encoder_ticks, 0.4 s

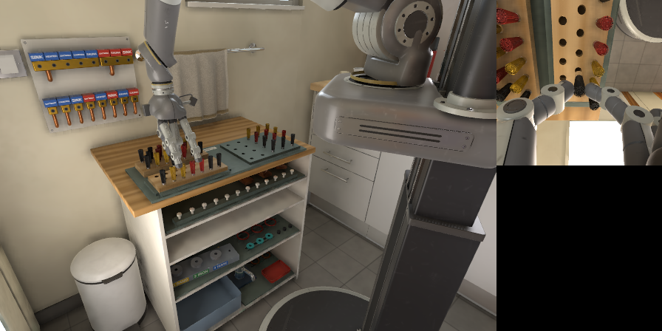R joints -31 59 -43 99 38 57 155, 608 -1 116, -5 2 -100, -88 48 6, 12, tips 0 -19 176, 30 111 168, 0 17 178, -30 111 167. Torso joints 869. Base. Camera 63 660 485, 36 -82 -45, -91 -40 1
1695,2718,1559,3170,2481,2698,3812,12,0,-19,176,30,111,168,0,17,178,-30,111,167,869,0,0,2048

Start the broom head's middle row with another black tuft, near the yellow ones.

1673,2748,1566,3133,2495,2701,3853,0,0,-15,175,30,111,167,0,11,176,-30,111,168,870,0,0,2048
